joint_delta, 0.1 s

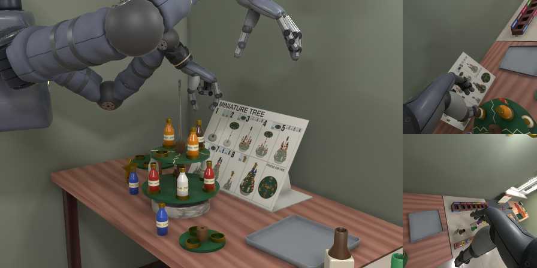R joints 114 60 -85 99 -108 97 -120, 555 -357 1294, -1 0 -100, 90 -45 -1, 96, tips 15 -12 123, 21 106 124, 4 106 125, -13 107 122, -28 104 102. L joints 53 12 -41 104 24 -104 39, 569 43 1099, 0 1 -100, -99 15 0, 32, tips 15 -24 124, 24 -71 126, 7 -71 125, -10 -40 66, -22 -39 59. Torso joints 789. Base. Camera 34 -1324 1409, 35 90 -26, 93 -36 0

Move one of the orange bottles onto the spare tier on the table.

R500499500500500500501500t500500500 L518509411549511479627499t500500500r500500500l500500500 B500500500
